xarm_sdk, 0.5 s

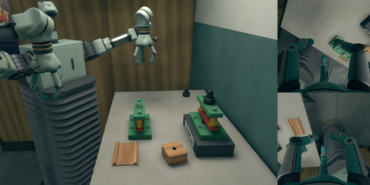R 411 -253 291, 1 0 -100, -100 -1 -1, 35, tips 0 -26 146, 22 13 147, -22 13 146. L 402 313 290, 0 0 -100, 96 29 0, 62, tips 0 39 146, 34 -19 146, -34 -20 147. Base. Camera 1063 -587 563, -57 73 -38, 79 61 -3
right.set_servo_cartesian([411.0, -253.4, 290.7, -179.6, 0.2, -89.6])
right.set_gripper_position(209)
right.move_thumb(0.0, -25.5, 146.2)
right.move_index(22.1, 12.8, 146.7)
right.move_middle(-22.0, 12.7, 146.3)
left.set_servo_cartesian([401.8, 312.7, 289.6, -180.0, 0.1, 106.7])
left.set_gripper_position(371)
left.move_thumb(0.0, 38.8, 146.3)
left.move_index(33.9, -19.4, 146.4)
left.move_middle(-34.0, -19.6, 146.8)
base.move(0.0, 0.0, 0.0)

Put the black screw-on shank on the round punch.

right.set_servo_cartesian([411.9, -253.5, 290.3, -179.7, 0.2, -89.6])
right.set_gripper_position(210)
right.move_thumb(0.0, -24.8, 146.4)
right.move_index(22.3, 12.8, 146.7)
right.move_middle(-22.0, 12.6, 146.0)
left.set_servo_cartesian([402.6, 312.5, 289.4, -180.0, 0.0, 106.7])
left.set_gripper_position(372)
left.move_thumb(0.0, 39.4, 146.5)
left.move_index(33.7, -19.6, 147.0)
left.move_middle(-34.1, -19.5, 146.8)
base.move(-14.0, 38.5, -7.7)
